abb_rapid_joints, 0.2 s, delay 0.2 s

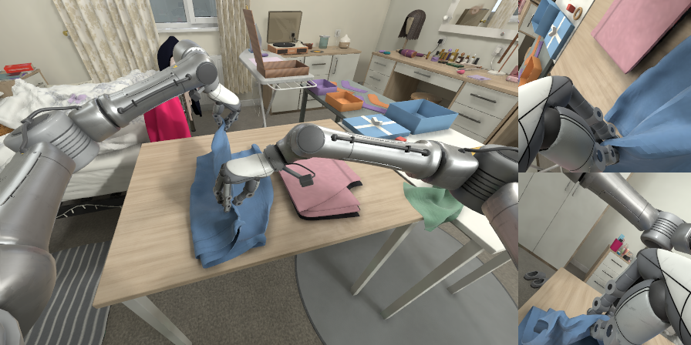R joints 78 37 -66 113 121 -40 -39, 449 147 887, -19 40 -90, -38 81 44, 0, tips 16 37 134, 27 49 134, 6 52 136, -11 51 132. L joints 73 54 -50 91 81 -77 -23, 754 238 934, 20 29 -94, -41 89 19, 0, tips 16 -38 134, 26 -52 135, 6 -52 136, -11 -52 132. Torso joints 558. Base. Camera 140 15 1266, 75 13 -65, 16 -99 0
T_ROB_R: MoveAbsJ [77.7,36.8,-65.6,113.4,121.1,-40.2,-39.2], vmax, fine, tool0;
T_ROB_R: g_MoveTo 0.0;
T_ROB_R: Set_thumb [16.3,36.8,133.7];
T_ROB_R: Set_index [27.4,49.4,134.1];
T_ROB_R: Set_middle [6.1,52.1,135.7];
T_ROB_R: Set_ring [-11.5,51.1,131.8];
T_ROB_L: MoveAbsJ [73.0,54.3,-49.5,91.2,80.6,-77.0,-22.7], vmax, fine, tool0;
T_ROB_L: g_MoveTo 0.0;
T_ROB_L: Set_thumb [16.4,-37.7,134.3];
T_ROB_L: Set_index [25.8,-51.8,135.0];
T_ROB_L: Set_middle [5.6,-52.1,135.8];
T_ROB_L: Set_ring [-11.2,-52.0,131.8];
Set_torso [558.1];
Set_base [0.0,0.0,0.0];

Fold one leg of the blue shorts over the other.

T_ROB_R: MoveAbsJ [70.4,38.7,-61.4,111.5,125.4,-43.7,-47.8], vmax, fine, tool0;
T_ROB_R: Set_thumb [18.3,57.7,126.2];
T_ROB_R: Set_index [21.7,39.7,129.5];
T_ROB_R: Set_middle [5.5,45.0,132.2];
T_ROB_R: Set_ring [-11.5,50.9,131.7];
T_ROB_L: MoveAbsJ [74.9,46.2,-54.7,85.6,74.5,-77.2,-21.4], vmax, fine, tool0;
T_ROB_L: Set_thumb [21.4,-74.6,116.3];
T_ROB_L: Set_index [18.8,-32.6,125.6];
T_ROB_L: Set_middle [5.5,-41.1,129.3];
T_ROB_L: Set_ring [-11.2,-51.8,131.8];
Set_torso [553.0];
